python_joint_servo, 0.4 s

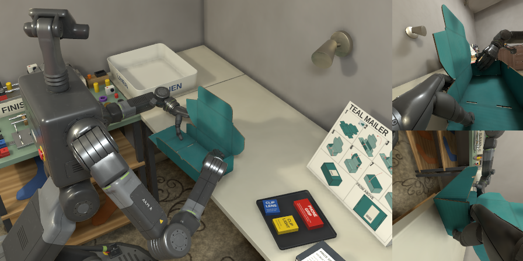R joints 22 36 -34 104 61 -46 -86, 494 -124 793, 72 8 -69, -14 99 -3, 23, tips 16 44 123, 21 85 125, 4 79 125, -12 82 122, -28 72 110. L joints 29 17 -6 63 90 -77 -57, 508 139 779, -12 -66 -74, -60 64 -48, 73, tips 29 -6 123, 21 -94 125, 4 -94 125, -12 -95 122, -28 -95 107. Torso joints 285. Base. Camera -192 -1135 1894, 39 69 -60, 86 -51 -2
right.servo_j([0.379, 0.628, -0.590, 1.810, 1.063, -0.809, -1.501])
right.gripper.move(0.023)
right.move_thumb(0.016, 0.044, 0.123)
right.move_index(0.021, 0.085, 0.125)
right.move_middle(0.004, 0.079, 0.125)
right.move_ring(-0.012, 0.082, 0.122)
right.move_little(-0.028, 0.072, 0.110)
left.servo_j([0.504, 0.303, -0.101, 1.097, 1.575, -1.341, -0.998])
left.gripper.move(0.073)
left.move_thumb(0.029, -0.006, 0.123)
left.move_index(0.021, -0.094, 0.125)
left.move_middle(0.004, -0.094, 0.125)
left.move_ring(-0.012, -0.095, 0.122)
left.move_little(-0.028, -0.095, 0.107)
torso.move(0.285)
base.move(0.000, 0.000, 0.000)

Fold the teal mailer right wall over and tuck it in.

right.servo_j([0.381, 0.627, -0.590, 1.808, 1.061, -0.811, -1.499])
right.gripper.move(0.000)
right.move_thumb(0.023, 0.085, 0.094)
right.move_index(0.021, 0.056, 0.120)
right.move_middle(0.004, 0.062, 0.121)
right.move_ring(-0.012, 0.071, 0.120)
right.move_little(-0.028, 0.079, 0.109)
left.servo_j([0.485, 0.289, -0.095, 1.066, 1.580, -1.335, -1.062])
left.gripper.move(0.089)
left.move_thumb(0.013, 0.012, 0.120)
left.move_index(0.022, -0.091, 0.126)
